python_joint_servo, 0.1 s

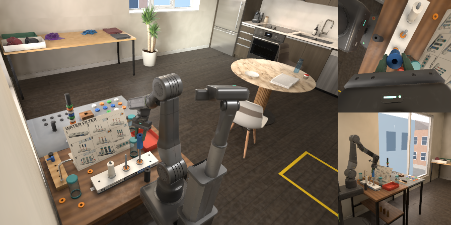R joints -4 19 104 14 66 -126, 391 9 260, -15 21 -97, 83 56 0, 39. Torso joints 479. Base. Camera -510 480 1141, 66 -50 -56, -55 -83 8
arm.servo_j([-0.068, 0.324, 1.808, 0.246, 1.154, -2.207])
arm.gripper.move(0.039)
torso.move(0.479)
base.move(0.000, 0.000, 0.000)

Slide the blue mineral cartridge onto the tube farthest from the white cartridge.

arm.servo_j([-0.068, 0.328, 1.808, 0.246, 1.150, -2.208])
arm.gripper.move(0.027)
